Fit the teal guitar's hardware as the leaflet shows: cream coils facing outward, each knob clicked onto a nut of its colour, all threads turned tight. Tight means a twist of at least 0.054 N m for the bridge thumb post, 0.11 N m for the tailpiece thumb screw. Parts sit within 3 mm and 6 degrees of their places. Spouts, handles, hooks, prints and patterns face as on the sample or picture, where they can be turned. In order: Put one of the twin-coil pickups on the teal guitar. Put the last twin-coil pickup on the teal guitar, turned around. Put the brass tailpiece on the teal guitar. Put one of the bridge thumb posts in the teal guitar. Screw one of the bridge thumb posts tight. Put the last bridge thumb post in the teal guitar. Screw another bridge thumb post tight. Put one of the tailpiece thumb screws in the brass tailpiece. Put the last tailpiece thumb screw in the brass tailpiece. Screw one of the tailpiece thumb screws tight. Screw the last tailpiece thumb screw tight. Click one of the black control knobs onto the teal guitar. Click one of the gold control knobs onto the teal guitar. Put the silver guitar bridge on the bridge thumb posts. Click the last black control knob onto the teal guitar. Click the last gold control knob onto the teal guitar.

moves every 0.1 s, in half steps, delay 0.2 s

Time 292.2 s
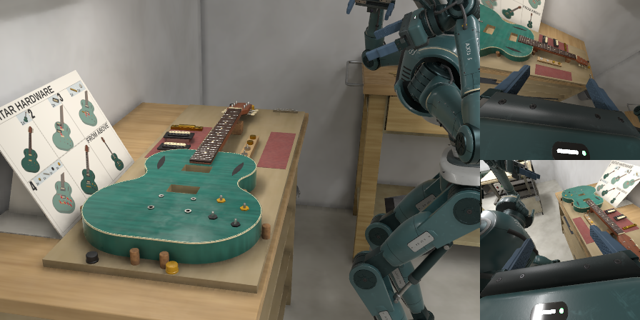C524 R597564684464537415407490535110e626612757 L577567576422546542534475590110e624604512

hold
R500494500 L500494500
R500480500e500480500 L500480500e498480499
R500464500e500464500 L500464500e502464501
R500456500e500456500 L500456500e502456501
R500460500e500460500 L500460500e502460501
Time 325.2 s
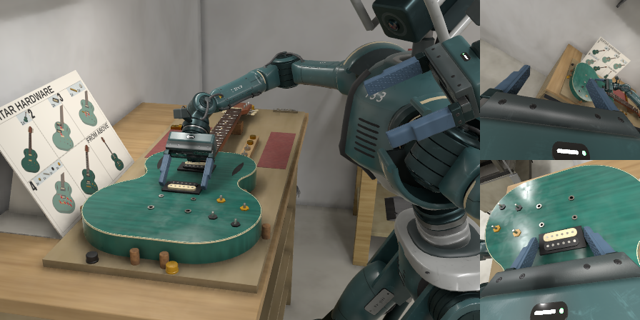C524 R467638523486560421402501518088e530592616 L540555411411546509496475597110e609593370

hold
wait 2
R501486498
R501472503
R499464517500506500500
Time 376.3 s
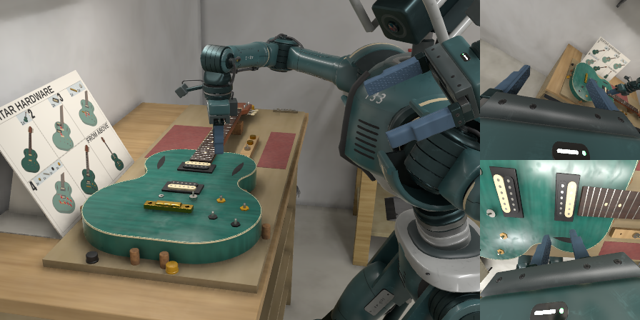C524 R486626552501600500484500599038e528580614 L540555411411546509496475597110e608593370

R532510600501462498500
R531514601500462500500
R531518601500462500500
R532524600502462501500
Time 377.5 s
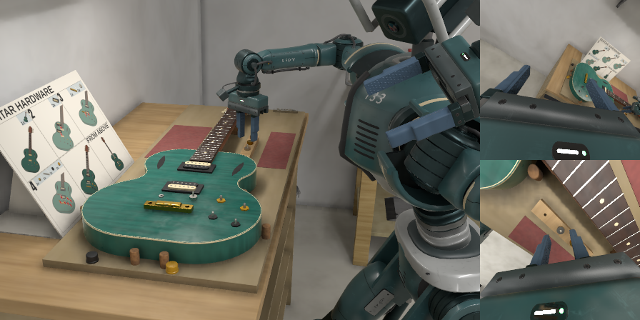C524 R504640607502600501424501565038e574583632 L540555411411546509496475597110e608593370

hold
R500500500
hold
hold
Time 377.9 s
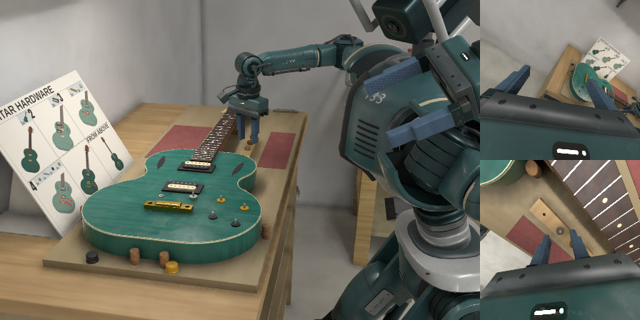C524 R504642607502600500423501564038e574583632 L540555411411546509496475597110e608593370

R498510499
R499522497499502502500
R499526497
R500524500500500500500
R500516500
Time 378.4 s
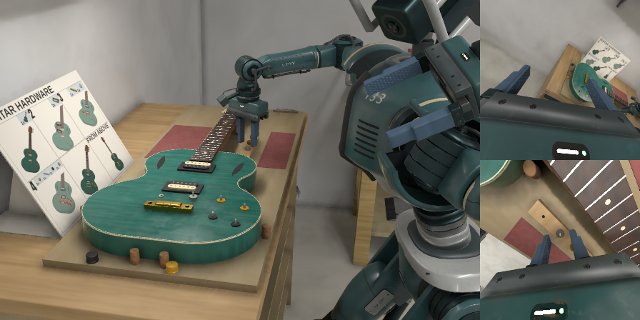C524 R504645607501600500424501565038e574583632 L540555411411546509496475597110e608593370

R500508500
R500504500
hold
hold
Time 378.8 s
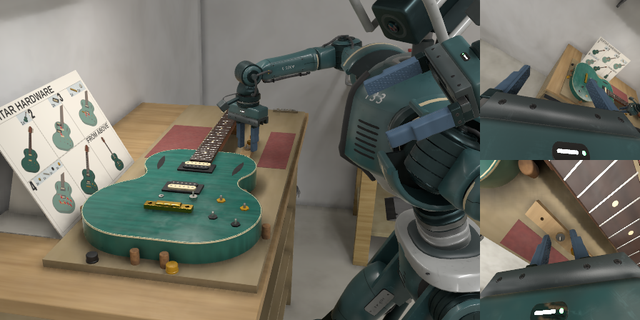C524 R504648607501600500424501565038e574583632 L540555411411546509496475597110e608593370

R500498500500500500462
hold
hold
hold
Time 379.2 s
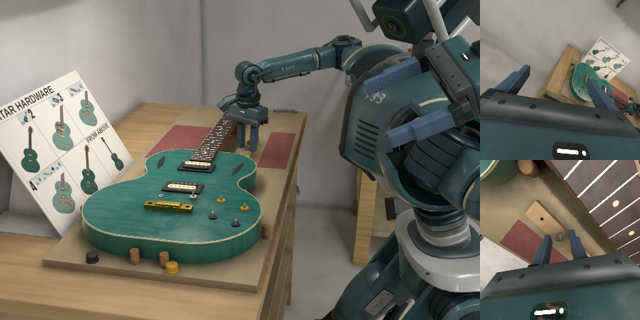C524 R504648607501600500424501565029e574583632 L540555411411546509496475597110e608593370

hold
hold
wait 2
R498484499
R496466494500498500500
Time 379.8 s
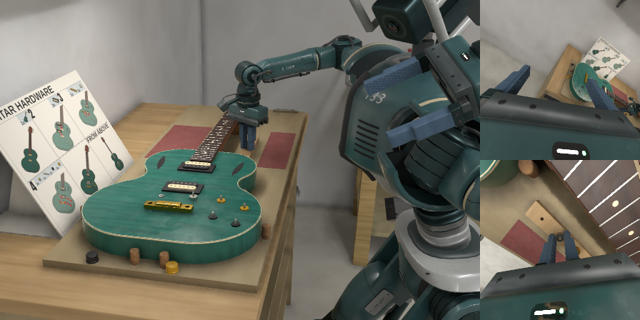C524 R504648607501600500424501565017e574583632 L540555411411546509496475597110e608593370

R488452474500488500500
R475448450500478500500
R464454432500470500500e434498495
R458462420500466500500e421496489
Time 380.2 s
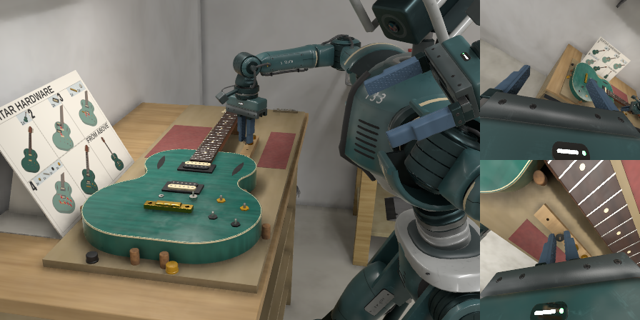C524 R502640603501600500420501560017e572583632 L540555411411546509496475597110e608593370

R455470417500464500500e415498484
R455476417500464500500e414498477
R455480417500464500500e416496471
R457482418500464500500e417496465
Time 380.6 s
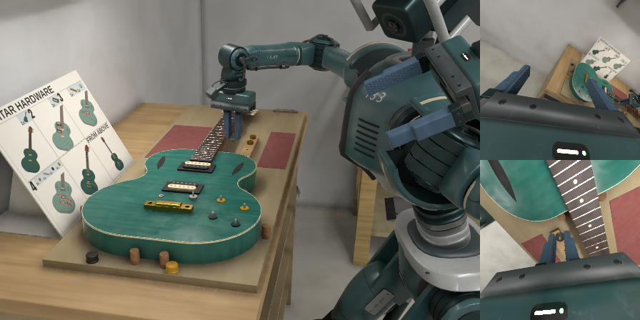C524 R493633586501600500407501537017e556583629 L540555411411546509496475597110e609593370

R457486418498464499500e422494459
R455486419498464499500
R455488419500464500500
R457492418499464502500
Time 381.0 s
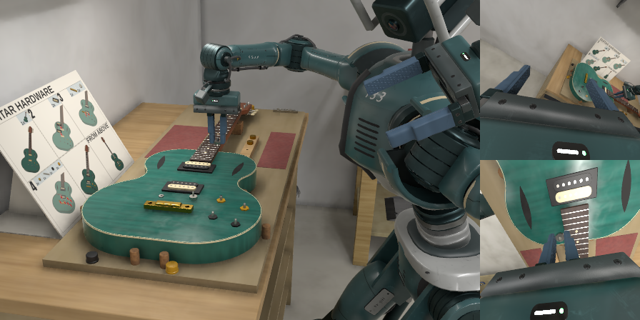C524 R484629570502600500401502514017e538582621 L540555411411546509496475597110e609593370

R457494418499464502500
R455496419500464500500
R455498419500464500500
R455500417499464502500
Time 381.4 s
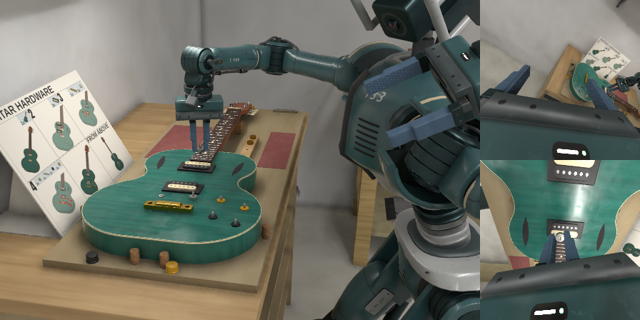C524 R473627549502600500402502483017e522581609 L540555411411546509496475597110e609593370

R457502418499464502500
R456506419499464502500
R456514421499464502500
R460522426500468500500
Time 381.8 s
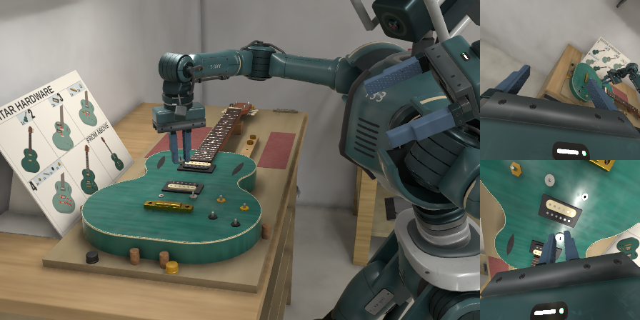C524 R464628531502600500410502456017e509581593 L540555411411546509496475597110e609593370

R469528443500476500500
R480532464499484502500
R490526484499492502500
R497518496
